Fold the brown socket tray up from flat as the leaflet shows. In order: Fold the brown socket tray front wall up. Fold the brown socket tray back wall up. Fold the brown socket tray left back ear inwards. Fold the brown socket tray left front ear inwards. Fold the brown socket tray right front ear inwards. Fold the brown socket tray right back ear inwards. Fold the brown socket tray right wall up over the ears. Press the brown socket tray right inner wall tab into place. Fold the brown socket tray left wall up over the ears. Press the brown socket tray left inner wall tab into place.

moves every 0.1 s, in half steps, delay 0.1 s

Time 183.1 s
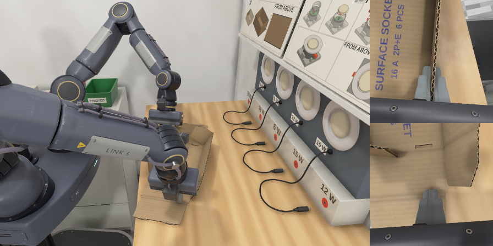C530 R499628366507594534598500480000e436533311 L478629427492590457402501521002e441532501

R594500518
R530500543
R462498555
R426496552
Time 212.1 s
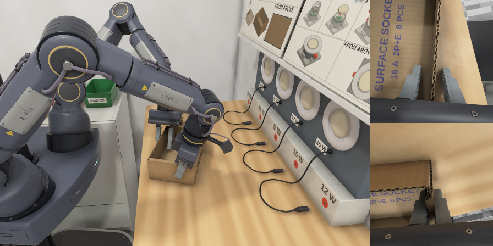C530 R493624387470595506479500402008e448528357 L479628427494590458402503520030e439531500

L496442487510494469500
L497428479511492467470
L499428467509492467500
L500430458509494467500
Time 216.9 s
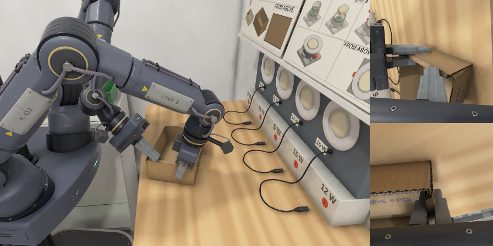C530 R493624387470595506479500402009e449528357 L478612391571569484432572514000e437513452

L501532506
L501536508
L501538508
L501538508
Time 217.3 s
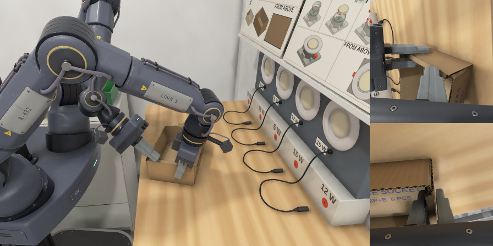C530 R493623387470595506479500402014e449528357 L478612391572568484434574514000e437514451

hold
L501538508
hold
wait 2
R506486499500500500507
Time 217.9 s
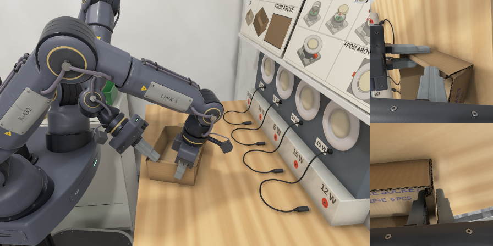C530 R493624387470595506479500402014e449528357 L478612391572567484434574514000e437514451

R512468500
R519444497
R527430496
R547442497
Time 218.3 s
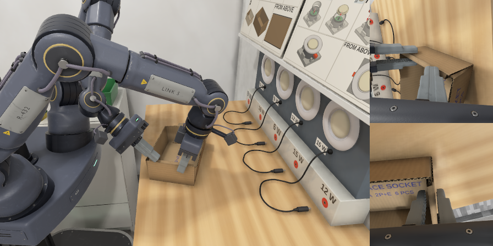C530 R498611386470595506479500402021e447527357 L478612391572567484434574514000e437514451

R564470501
R572500504 L501534508
R566522507 L501532508
R537538507
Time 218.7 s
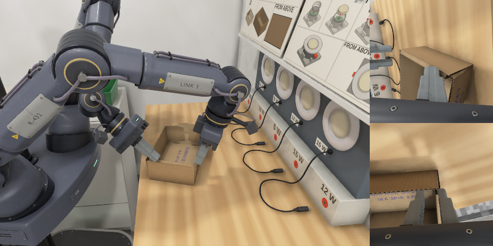C530 R511612387470595506479500402021e456537361 L478612391572568484434574514000e437514451

R511544510 L501532508
R491532509
R481516505
R481502503
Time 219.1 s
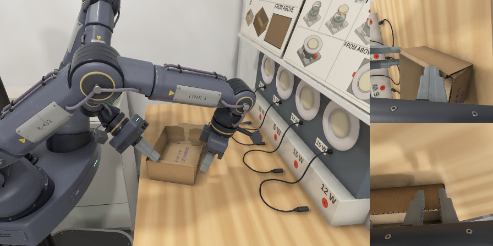C530 R510618389470595506479500402021e457539362 L478612391572568484434573514000e437514452

R483500504
R488500502 L501534508
R492500503 L501536508
L501538508
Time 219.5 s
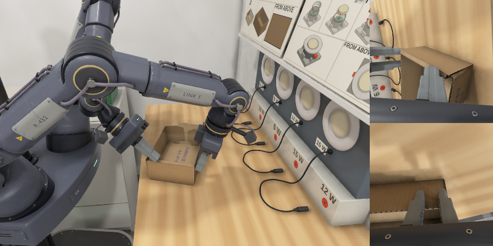C530 R507618389470595506479500402021e455536361 L478612391572568483434574514000e437514452

hold
hold
L501538508492498511500
L501536510482498514500
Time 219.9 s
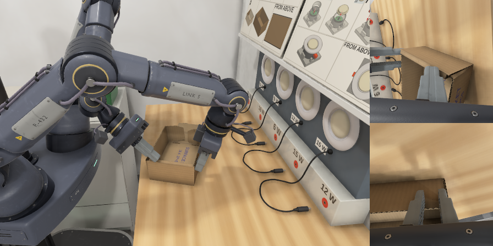C530 R507618389470595506479500402021e455536361 L478612391571567480433574510000e437514452

L503536510474500514500
L503536510471500516500
L501536510473500516500
L501538508478498515500
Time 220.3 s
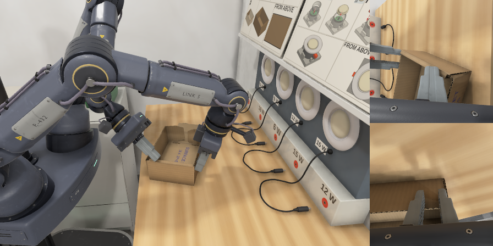C530 R507618389470595506479500402021e455536361 L478612391568564464430571494000e438514461

L501538508488498512500
hold
hold
R507486495500500502480
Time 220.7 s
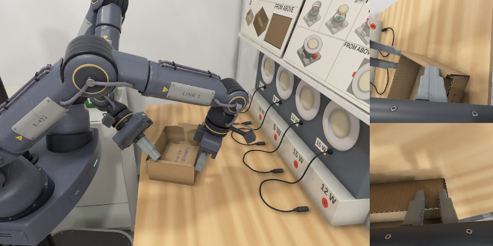C530 R507618389470595506479500402021e455536361 L478612391567563460429569490000e440516465

R514472490
R504462486
R484460486
R453470491
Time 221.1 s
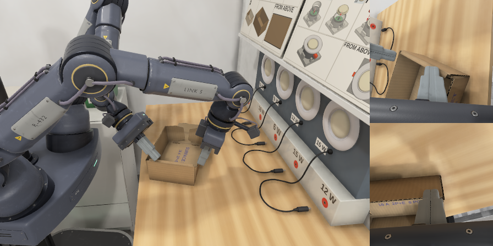C530 R507611387470595506479500402000e454534360 L478612391567563460429569490000e440516465

R432490496
R435506501
R457514502
R481520503 L501532508
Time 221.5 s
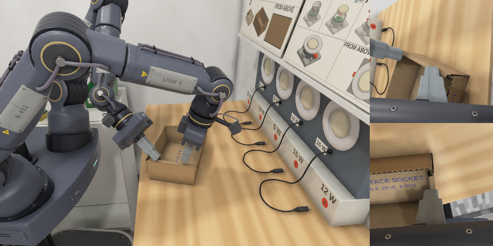C530 R495611387470595506479500402000e446525357 L478612391567563460429570490000e440516465

R496520501 L501526508
R500518502 L501518508
R500524502 L501510506
L501500506
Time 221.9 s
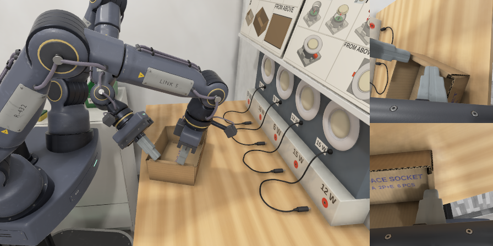C530 R495612387470595506479500402000e446525357 L478612391565565461427568491000e438515465

L495492509
L461488519
R500524502 L428492526
L429514528
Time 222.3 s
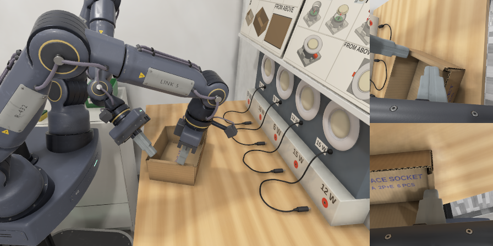C530 R495612387469595506479500402000e446525357 L471610395565566462426567492000e432511467

L460538523
L492542511
L514534500
L523518495
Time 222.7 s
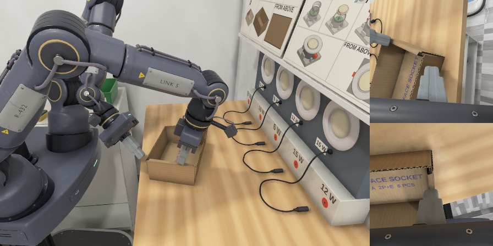C530 R495612387469595506479500402000e446525357 L467617397565566463426567492000e439515464

R500526502 L523508495
R499528504 L516500498
R501532504 L512500500
R501534504
